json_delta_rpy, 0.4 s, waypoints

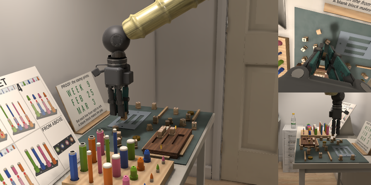R 750 222 874, 0 0 -100, 57 -82 0, 14. Camera -220 688 1236, 84 -47 -27, -49 -87 -3

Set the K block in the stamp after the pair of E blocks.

{"arm": {"position": {"x": -68.2, "y": -18.7, "z": 0.0}, "rotation": {"roll": 0.1, "pitch": 0.0, "yaw": 42.4}, "grip": 0.10}}
